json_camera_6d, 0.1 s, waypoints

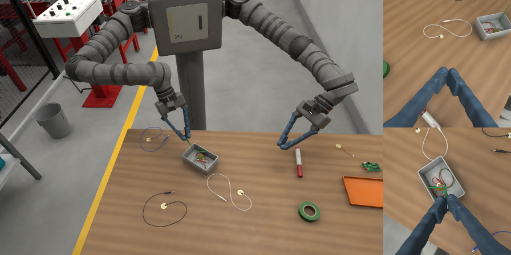R -24 32 927, 37 84 39, -86 47 -19, 2. L 313 60 843, -55 74 38, -42 -64 65, 0. Camera 806, -7 -69 -72
{"right": {"position": [-0.024, 0.032, 0.927], "rotation": [0.340, 0.269, -0.901, -0.864, 0.467, -0.187], "gripper": 0.002}, "left": {"position": [0.313, 0.060, 0.843], "rotation": [-0.723, -0.197, -0.662, -0.418, -0.638, 0.647], "gripper": 0.000}}

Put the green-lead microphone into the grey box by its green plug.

{"right": {"position": [0.018, 0.072, 0.926], "rotation": [0.362, 0.310, -0.879, -0.870, 0.451, -0.199], "gripper": 0.001}, "left": {"position": [0.313, 0.060, 0.843], "rotation": [-0.727, -0.198, -0.658, -0.416, -0.635, 0.651], "gripper": 0.000}}
